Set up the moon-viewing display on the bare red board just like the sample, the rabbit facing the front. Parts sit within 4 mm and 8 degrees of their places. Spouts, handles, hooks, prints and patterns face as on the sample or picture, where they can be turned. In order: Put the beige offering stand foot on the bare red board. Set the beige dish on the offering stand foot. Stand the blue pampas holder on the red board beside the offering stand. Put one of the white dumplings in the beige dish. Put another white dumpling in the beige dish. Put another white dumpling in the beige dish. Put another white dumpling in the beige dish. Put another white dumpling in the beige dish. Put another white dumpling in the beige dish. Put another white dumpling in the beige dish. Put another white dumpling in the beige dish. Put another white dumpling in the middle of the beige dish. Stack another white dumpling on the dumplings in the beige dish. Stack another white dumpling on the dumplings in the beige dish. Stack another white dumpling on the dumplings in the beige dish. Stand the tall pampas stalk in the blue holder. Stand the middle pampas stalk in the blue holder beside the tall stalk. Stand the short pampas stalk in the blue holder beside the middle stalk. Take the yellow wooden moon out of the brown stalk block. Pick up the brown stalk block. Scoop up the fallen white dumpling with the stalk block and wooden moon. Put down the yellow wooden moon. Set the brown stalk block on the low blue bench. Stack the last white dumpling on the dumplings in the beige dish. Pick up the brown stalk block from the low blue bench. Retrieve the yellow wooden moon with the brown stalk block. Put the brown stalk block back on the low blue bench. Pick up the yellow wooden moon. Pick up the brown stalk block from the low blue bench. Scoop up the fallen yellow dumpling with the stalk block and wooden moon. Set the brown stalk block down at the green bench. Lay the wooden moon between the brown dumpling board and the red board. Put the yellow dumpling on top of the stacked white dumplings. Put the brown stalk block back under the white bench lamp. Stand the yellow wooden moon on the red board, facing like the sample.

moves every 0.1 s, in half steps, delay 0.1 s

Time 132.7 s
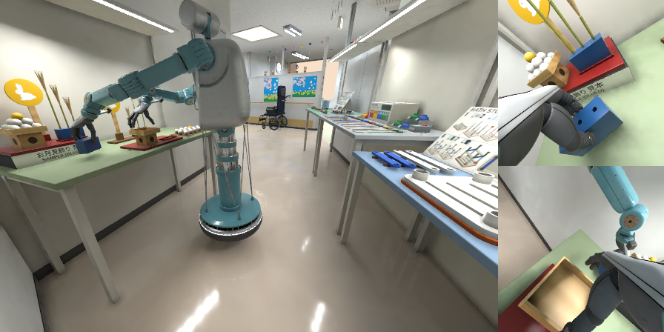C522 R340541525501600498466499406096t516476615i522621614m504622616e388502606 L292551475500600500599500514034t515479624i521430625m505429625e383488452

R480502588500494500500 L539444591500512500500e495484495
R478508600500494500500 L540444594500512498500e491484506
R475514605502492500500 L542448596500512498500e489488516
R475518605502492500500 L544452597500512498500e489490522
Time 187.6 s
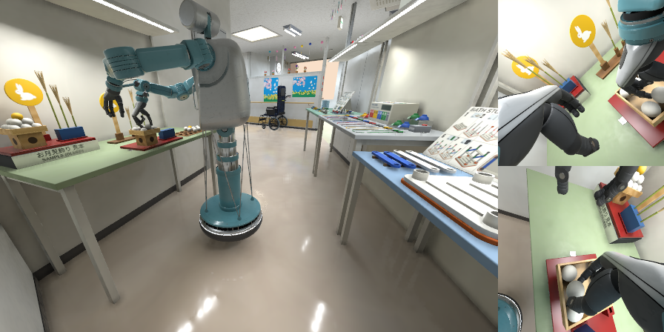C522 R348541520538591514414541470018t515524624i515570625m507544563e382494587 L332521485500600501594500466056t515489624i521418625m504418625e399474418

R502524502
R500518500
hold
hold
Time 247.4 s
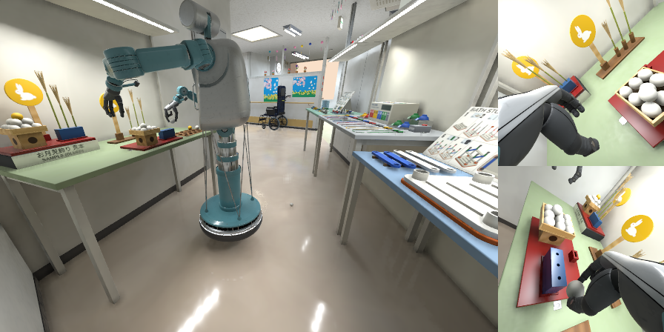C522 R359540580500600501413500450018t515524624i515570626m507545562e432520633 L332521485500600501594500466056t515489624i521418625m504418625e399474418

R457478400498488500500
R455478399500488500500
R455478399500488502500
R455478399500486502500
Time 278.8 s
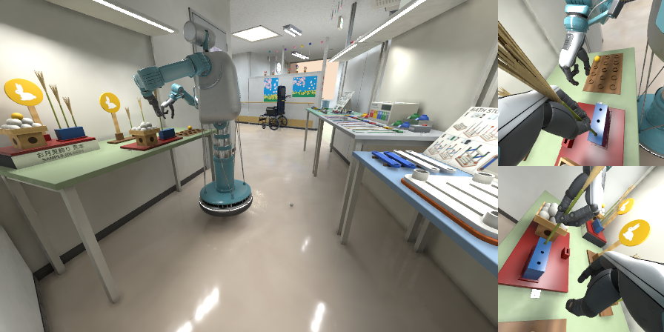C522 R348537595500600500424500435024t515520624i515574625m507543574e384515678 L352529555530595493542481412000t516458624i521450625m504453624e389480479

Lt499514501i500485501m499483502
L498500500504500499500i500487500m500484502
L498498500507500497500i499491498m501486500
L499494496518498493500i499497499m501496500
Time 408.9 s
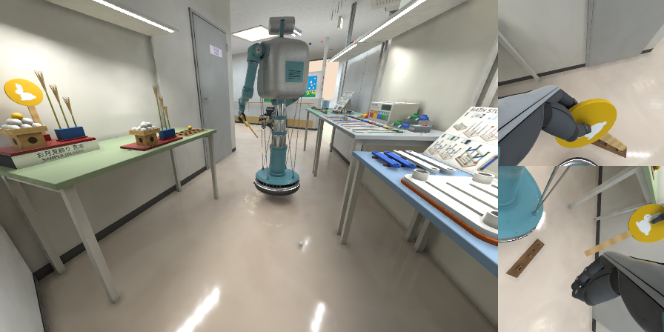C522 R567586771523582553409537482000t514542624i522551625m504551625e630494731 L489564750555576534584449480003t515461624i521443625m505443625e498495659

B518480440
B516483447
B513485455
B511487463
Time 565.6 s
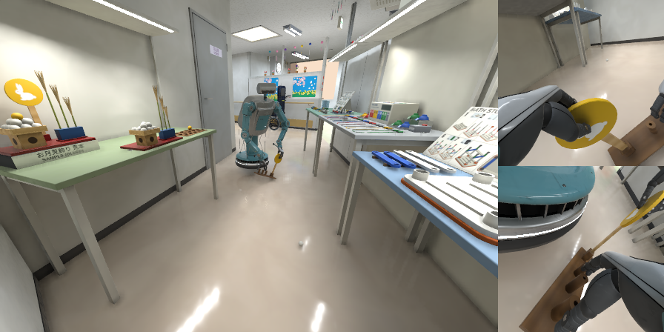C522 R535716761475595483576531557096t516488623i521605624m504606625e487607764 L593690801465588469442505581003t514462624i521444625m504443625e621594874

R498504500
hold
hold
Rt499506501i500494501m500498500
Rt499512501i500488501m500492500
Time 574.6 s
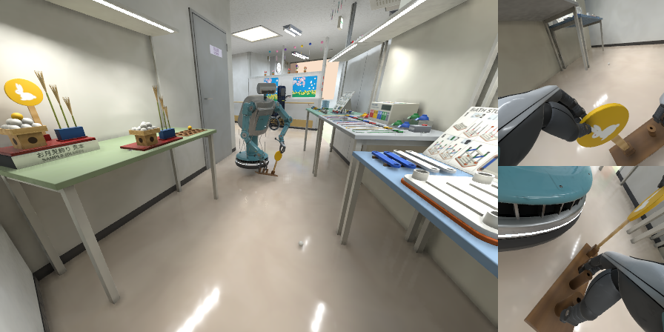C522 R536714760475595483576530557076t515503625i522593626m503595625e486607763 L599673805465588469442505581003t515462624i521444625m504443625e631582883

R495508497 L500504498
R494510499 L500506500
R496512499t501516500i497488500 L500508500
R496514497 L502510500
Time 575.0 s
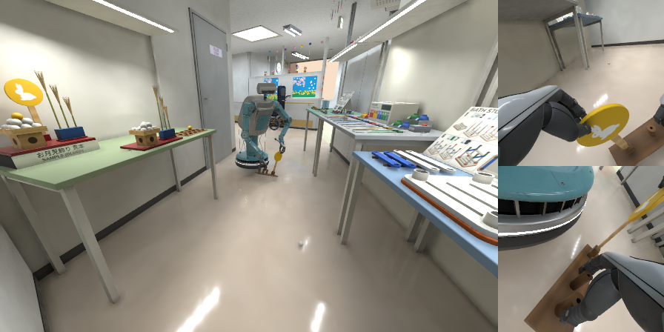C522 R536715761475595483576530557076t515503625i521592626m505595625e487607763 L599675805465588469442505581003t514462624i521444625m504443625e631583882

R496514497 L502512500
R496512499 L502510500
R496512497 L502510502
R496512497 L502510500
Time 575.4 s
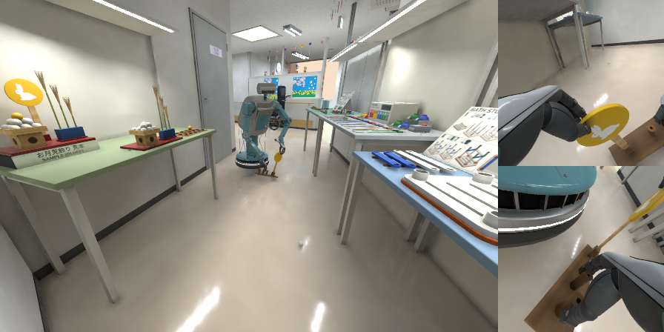C522 R536718760475595483576530557076t515503625i521592625m505595625e490607763 L599677805465588469442505581003t514462624i521444625m504443625e629585881

R496512497 L502508500
R496510497 L502508500
R496508497 L502506502
R496506499 L502504502
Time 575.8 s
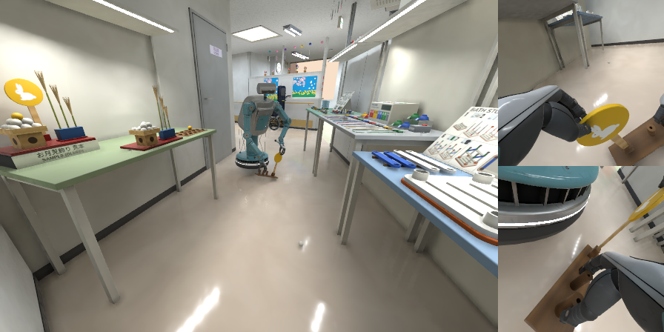C522 R536720760475595483576530557076t515503625i521592625m505595625e493608762 L599679805465588469442505581003t514462624i521444625m504443625e628586881

L502500500
hold
hold
R496502497 L502500500
R496504497 L500502500
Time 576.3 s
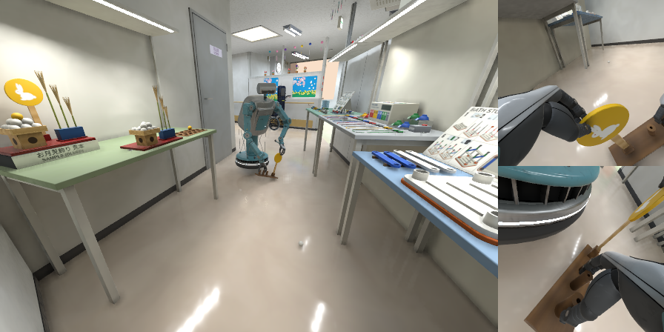C522 R536721760475595483576530557076t515503625i521592625m505595625e494608762 L599680805465588469442505581003t514462624i521444625m504443625e628586881

R496506499 L500504500
R496506499 L498504500
R498506498 L498506500
R498506498 L498506500
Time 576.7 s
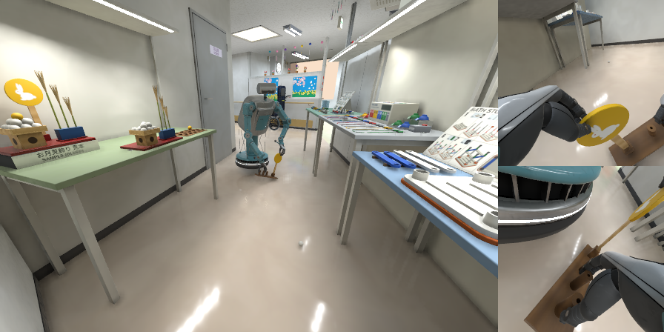C522 R535722760475595483576531557076t515502625i521592625m505595625e495608762 L598681804465588469442505581003t514462624i521444625m504443625e627587880

L500504500
hold
hold
L500500500
hold
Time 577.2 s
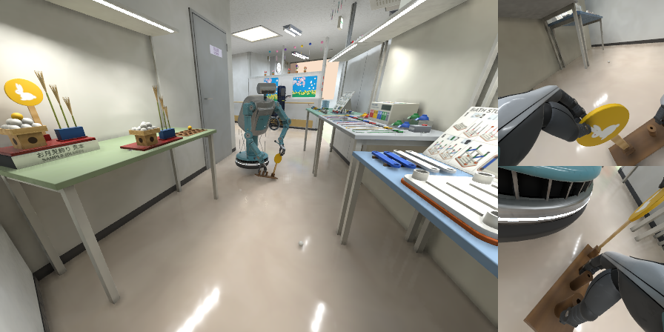C522 R535722760475595483576530557076t515502625i520592625m505595625e497608762 L598681804465588469442505581003t514462624i521444625m504443625e627588880

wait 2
L500500500
hold
Ri499489501m501493500
hold
Lt500481493i499512495
Lt500491497i499506498m501504499
Lt500501500i501500500m500499500
Li500499500
Lt500501500i500498500m500498500
Lt500502500i500498500m500498500
Lt500503500i500497500m500497500
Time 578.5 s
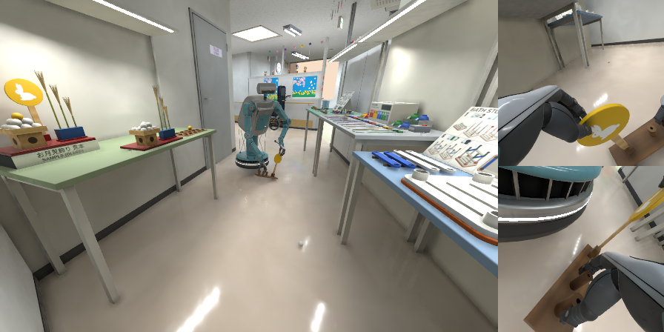C522 R535722760475595483576530557076t515502625i521592626m505595625e496608762 L598681804465588469442505581008t514464625i521442625m504441626e627588880

Lt500509500i500491500m500492500
Lt501512499i500487500m500489499
hold
Lt501506500i500495500
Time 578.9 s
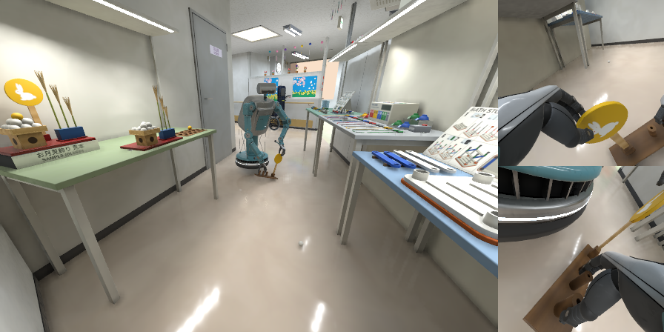C522 R535722760475595483576530557076t516502625i521592626m505595625e497608762 L598681804465588469442505581027t515474624i521431625m504431625e627588880

hold
Li500501500
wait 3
L501502494
L503506486502502498500
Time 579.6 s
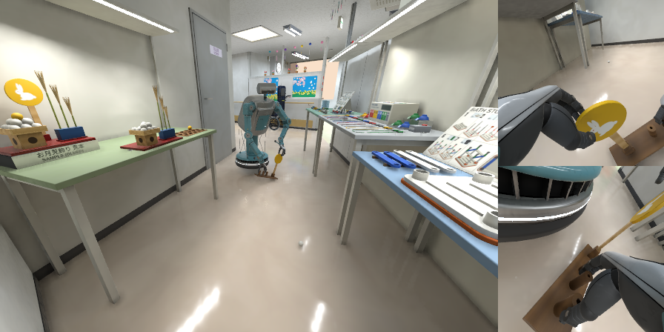C522 R535722760475595483576530557076t516502625i521592626m505594625e497608762 L598681804465588469442505581034t515478624i521429625m504429625e627588880

L496512481505502497500
L484518478507504495500
L478522479509506496500
L478520479509506496500
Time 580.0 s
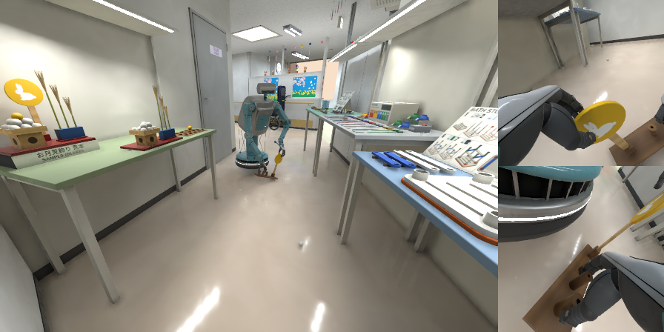C522 R535722760475595483576530557076t516502625i521592626m505594625e497608762 L597684801466590473443504582034t515478624i521429625m504429625e626590876

L482518480507504495500
L485516485507504495500
L489510492
Rt499517500i499489500m500493500
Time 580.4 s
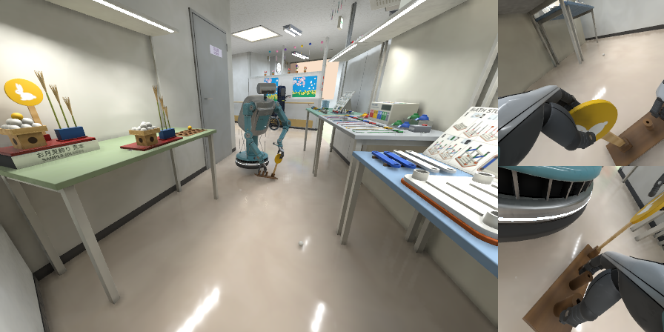C522 R535722760475595483576530557076t516502625i521592626m505594625e497608762 L593688797468592479447501584034t515478624i521429625m504429625e625593869

hold
hold
Lt500494500i500504500m500504500
hold
Li500504500m500504500
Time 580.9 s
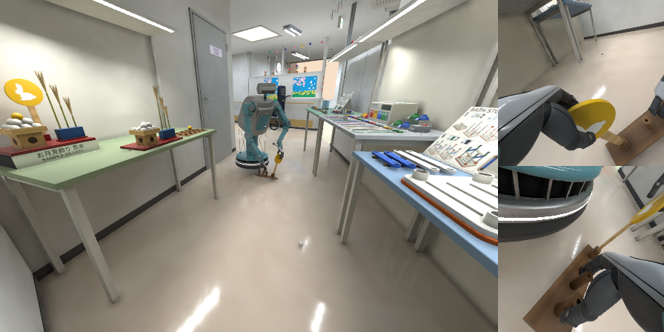C522 R535722760475595483576531557076t515502625i521591625m504594625e497608762 L593688796468593480447500585032t515477625i521430625m504429625e624593869

Lt500495500i500504500m500504500
Lt500496500i500504500m500504500
Lt500496500i500504500m500504500
Lt500495500i500504500m500504500
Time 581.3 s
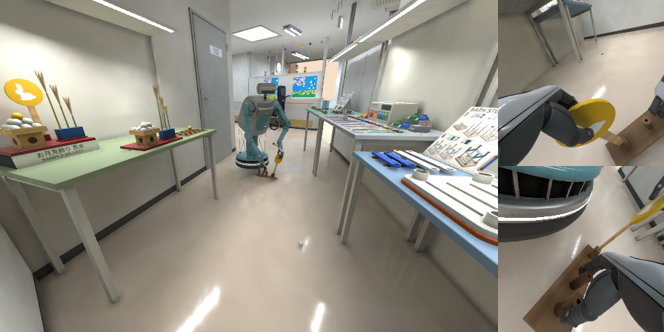C522 R535722760475595483576531557076t515502625i521591625m504594625e497608762 L593688796468593480447500585020t515470625i521435625m504435625e624593869

Li500504500m500504500
Lt500495500i500505500m500504500
Lt500495500i500505500m500504500
Lt500495500i500505500m500504500
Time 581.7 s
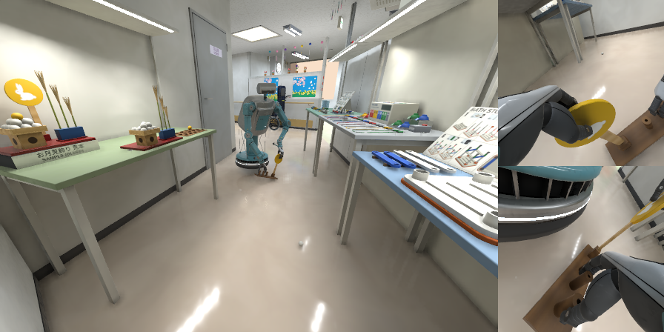C522 R535722760475595483576531557076t515502625i521591625m504594625e497608762 L593688796468593480447500585010t516465625i521440625m504440625e624593869

Lt499500500i500500499m500505500
Lt500495499i500503499m500501500
Lt501487495i499508497m500502498
Lt502479492i499512496m501504497
Lt502479491i499514495m501506497
Lm501507497
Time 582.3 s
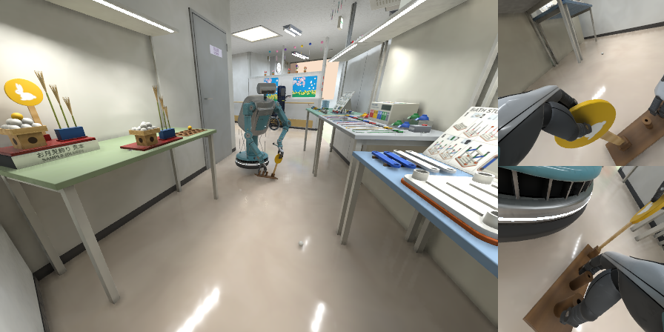C522 R535722760475595483576531557076t515502625i521591625m504594625e497608762 L593688796468593480447500585004t516461624i521443625m504442625e624593869

Lm500507497
hold
hold
L500502500
hold
L500504500
Rt501517500i499491501 L500506500
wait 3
Rt501508500i500495500m501496500
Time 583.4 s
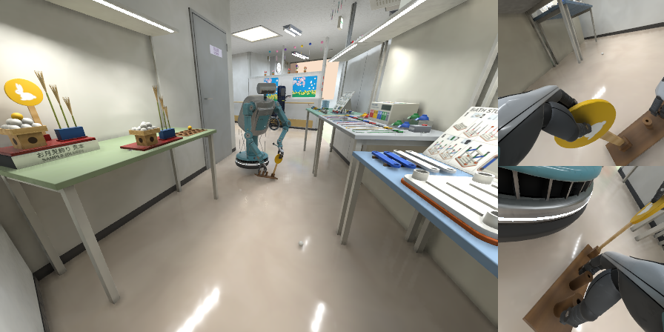C522 R535722760475595483576531557076t515502625i521591626m504594626e497608762 L593689796468593479447501585003t516462624i521443625m504443625e624593868

Rt499500500i500500499m500500501
Rt500499500i500501500m500501500
Rt500499500i500502500m500502500
Rt500499500i500502500m500502499
Rt500498500i500503500m500503499
Rt500493500i500506501m500505500
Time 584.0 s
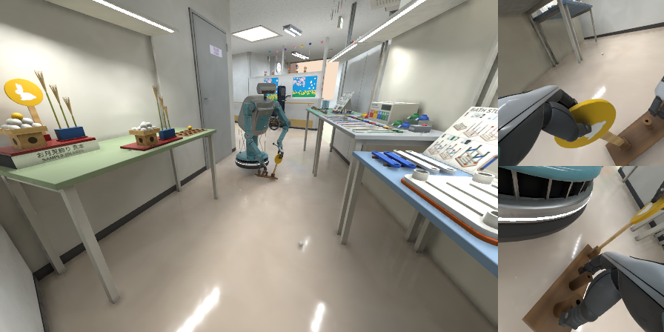C522 R535722760475595483576531557081t515499624i521594625m504597625e497608762 L593689796468592479447501585003t516462624i521443625m504443625e624593868

Ri500506500
Ri500504500
hold
hold
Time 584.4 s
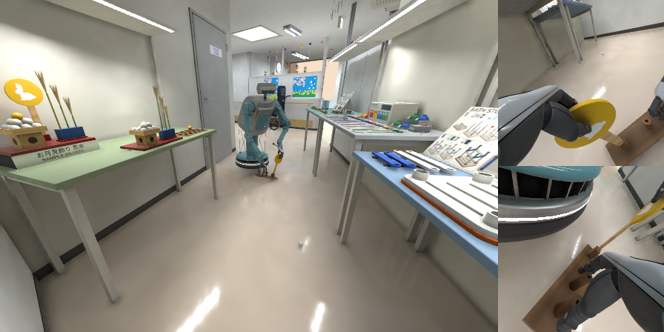C522 R535722760475595483576531557093t515492624i521599626m504601626e497608762 L593689796468592479447501585003t516462624i521443625m504443625e624593868

hold
R500502500500500498500
R498502500503502495500
R498502498508506491500
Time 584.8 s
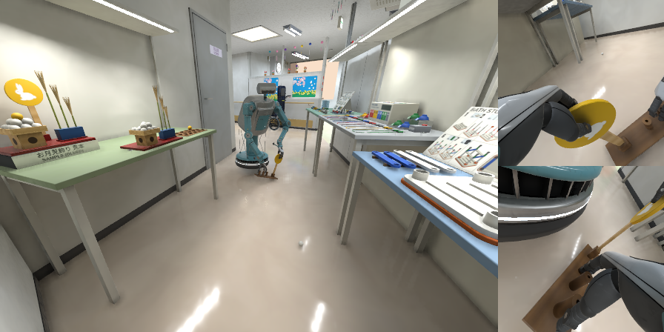C522 R535723760476596483577530557094t515492624i521601626m504601626e497608762 L592689796468592479447501585003t516462624i521443625m504443625e624593868

R496502497508508489500
R499502496506506489500
R496502497504504493500
hold
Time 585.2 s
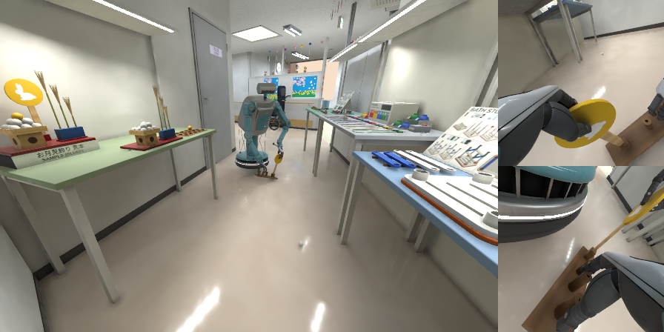C522 R535723760482598489581521555094t515492624i522601626m504601626e496608761 L592689796468592479447501585003t516462624i521443625m504443625e624593868

hold
hold
R500500500499500504500i499499499
R502498500496500507500
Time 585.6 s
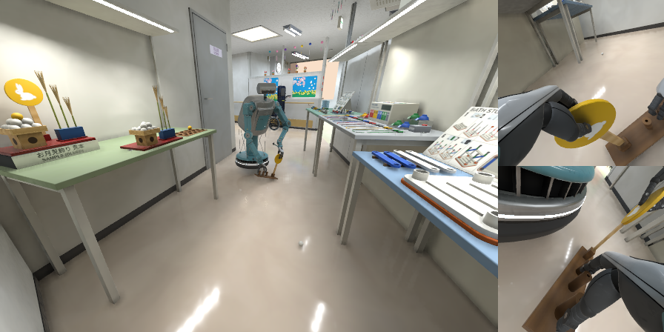C522 R535723760482598489581521554094t515492624i522602626m504601626e496608761 L592689796468592479447501585003t516462624i521443625m504443625e624593868

R502496498496500507500
R502496500496500507500i500501500
hold
hold
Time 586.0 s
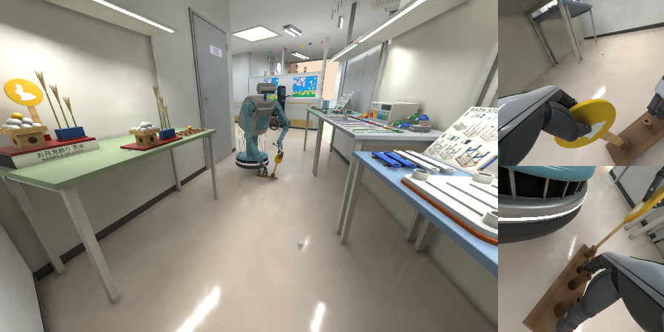C522 R535722760477596487580526554094t515492624i521601625m504601626e496608761 L592689796468592479447501585003t516462624i521443625m504443625e624593868

hold
Rt500503500i500496500m500498500
Rt500505500i500494500m500496500
hold
Rt500504500i500495500m500496500
Rt500505500i501500500m500496500
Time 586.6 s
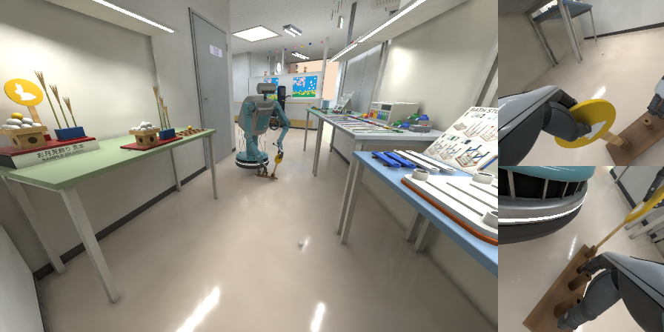C522 R535722760477596487580527554084t515497624i521595625m504597626e496608761 L592689796468592479447501585003t516462624i521443625m504443625e624593868

Ri500501500m500496500
Ri500497501m501500500
Rt500505501i500493501m500499500
Rt500506501
Rt500508501i500493500m500497500
Ri499495500
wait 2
Rt500503500i500498500m500498500
Rt501500500i501500500m500499500
Rt500499500i500501500m500501500
Rt500498500i500502500m500502500
Rt500498500i499502500m500503500
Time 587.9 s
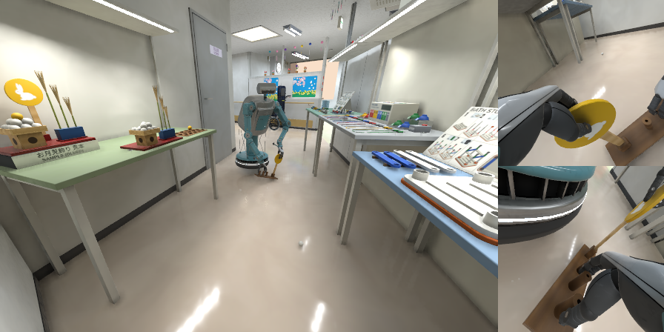C522 R535722760477596487580527554081t515499625i522594625m504596626e496608761 L592689796468592479447501585003t516462624i521443625m504443625e624593868

Rt500497500i500503500m500503500
Rt500498500
hold
R500500498i499502500
Rt500499500
hold
R500500498
hold
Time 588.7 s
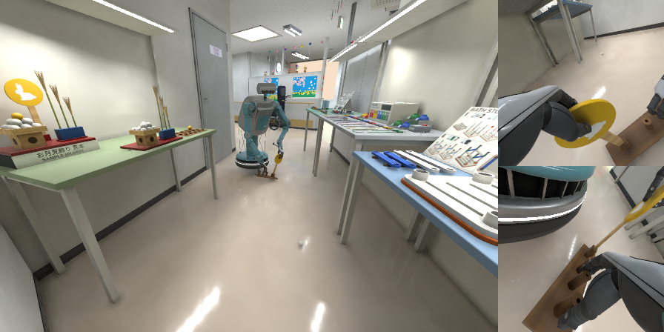C522 R535722759477596487580527554088t515496625i522599625m504599626e496608761 L592689796468592479447501585003t516462624i521443625m504443625e624593868

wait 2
Rt500504500m501496500
hold
Rt500504500m500496500
Rt500499500i500498500m500501500 Lt501481492i499514494
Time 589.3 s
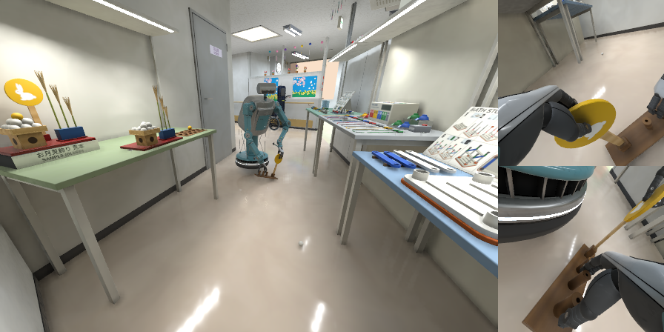C522 R535722759477596487580527554083t515499625i522599625m504596626e496608761 L592689796468592479447501585003t516462624i521443625m504443625e624593868

Rt500503501i499496501m500499500
Rt500506501i499494501m500498500
hold
Ri500495501
Rt500505500m500498500
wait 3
Rt500504501i499497501m500499500
Rt500501500i500499500
Rt500499500i500501500m500501500
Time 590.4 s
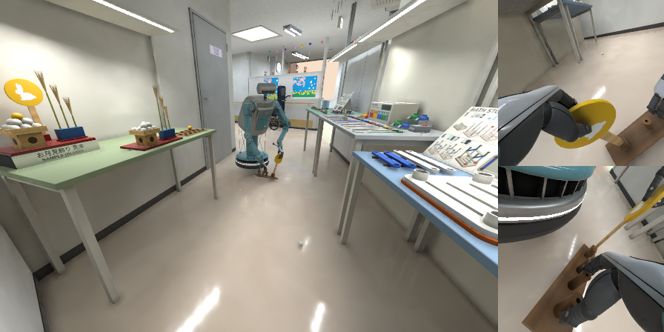C522 R535722759477596487580527554081t515500625i522598626m504595626e496608761 L592689796468592479447501585003t516462624i521444625m504443625e624593868

Rt500499500i500501500m500502500
Rt500498500i500502500m500503500
Rt500498500
Rt500498500i500501500m500502500
hold
Ri500500501
R502498502500498502500
R501496504i500498501
hold
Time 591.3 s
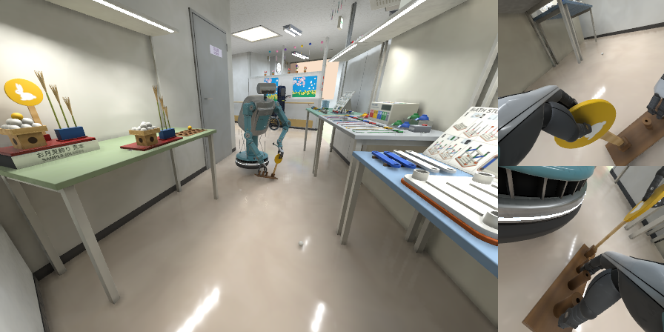C522 R535722759477596486580527554088t515497625i522602625m504598626e496608761 L592689796468592479447501585003t516462624i521444625m504443625e624593868

hold
R502500500
Ri499498500
Ri499503499m500498500
Rt500503500m500496500
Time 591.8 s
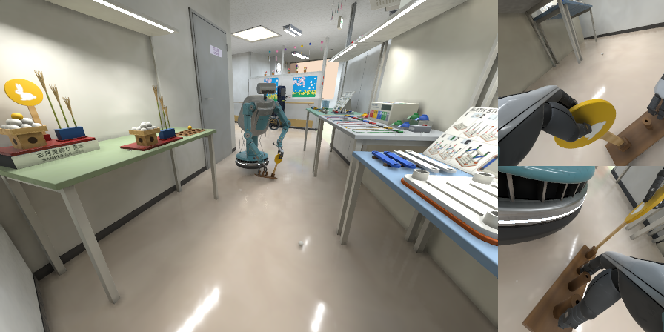C522 R535722760476596486579527554087t515497625i522599626m504598626e495608761 L592689796468592479447501585003t516462624i521444625m504443625e624593868

Ri500504499m500496500
Rm500495500
Rt500498500i500499501m501500500
Rt500502500i500496501m500499500
Rt500507501i500494502m500498500
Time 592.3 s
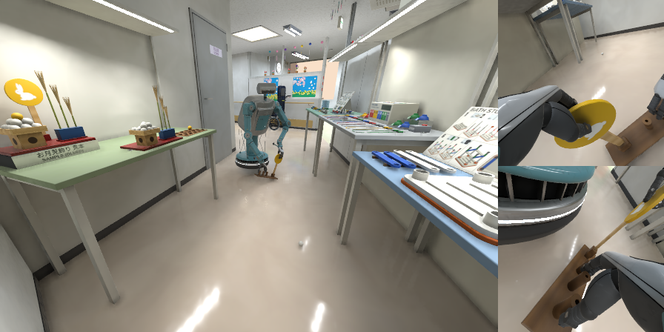C522 R536722760476596486579527554085t515498625i521602625m504595626e495608761 L592689796468592479447501585003t516462624i521444625m504443625e624593868

hold
Rm500497500
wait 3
Rt501511501i499494502m500496500
Rt501517500i499490502m500494499
Rt501517500i499490502
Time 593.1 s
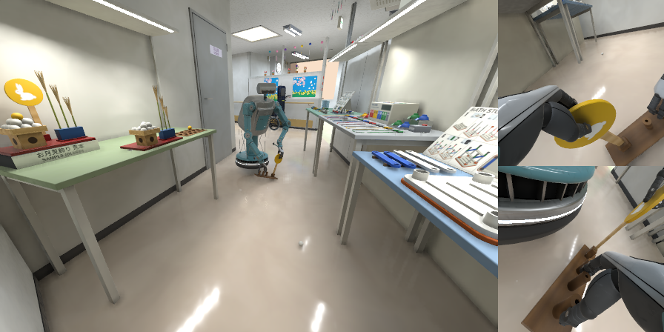C522 R536722760476596486579527554081t515501625i521599626m504594626e495608761 L592689796468592479447501585003t516462624i521444625m504443625e624593868

Rm501494500
Rt502518500
Ri498493501
Rt503518501
L502504500
L500502500
L498498498502500498500
L499496496
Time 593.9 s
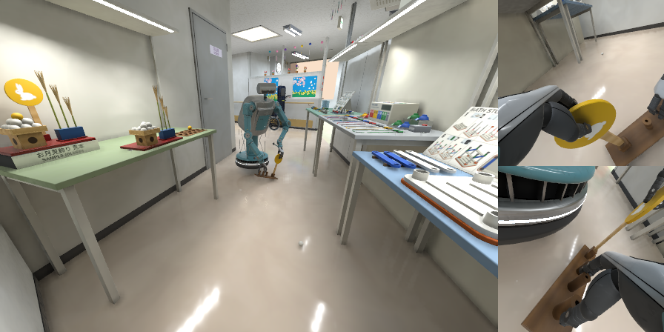C522 R536722760476596486579527555080t514500625i522597627m504593626e495608761 L592689796468592479447500585003t516462624i521444625m504443625e624593868

L500494492502502498500
L499492494
L501492496
L500492500
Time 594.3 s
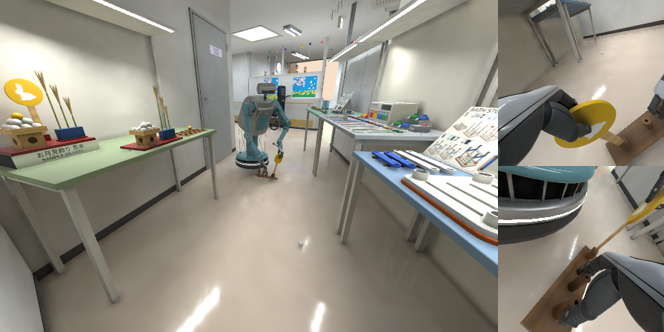C522 R535722760476596486579527555080t515500625i522596627m504592626e495608761 L592688795469593481447500585003t515462624i521444625m504443625e625593867

L502490500
L502490502e513492496
L504492503502500500500e511492496
L504494501e506494499
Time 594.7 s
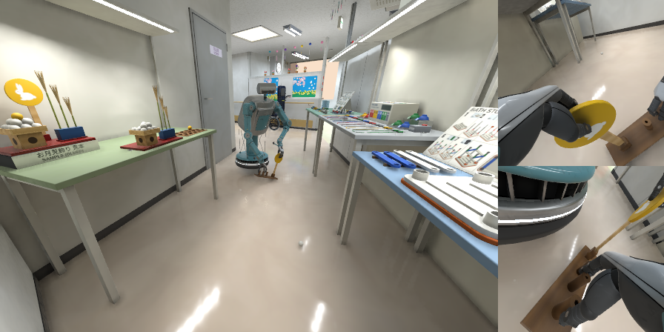C522 R536722760476596486579527555080t515500625i522596627m504592626e495608761 L592686795469593481448500585003t515462624i521444625m504443625e627592867

L502496500e502498500
Le502500500
hold
hold
